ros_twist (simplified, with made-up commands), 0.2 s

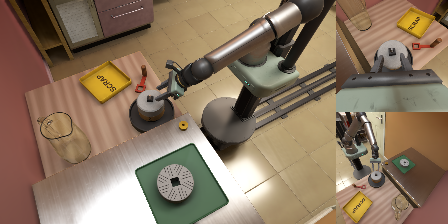R 617 69 183, 59 -39 -71, -55 -84 0, 46. Base. Camera 858 595 944, -25 -48 -84, -88 48 0

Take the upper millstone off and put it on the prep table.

twist: {linear: {x: 0.003, y: 0.003, z: 0.001}, angular: {x: 0.00, y: 0.00, z: 0.00}}
gripper: {position: 0.046}
cmd_vel: {linear: {x: 0.000, y: 0.000}, angular: {z: 0.00}}
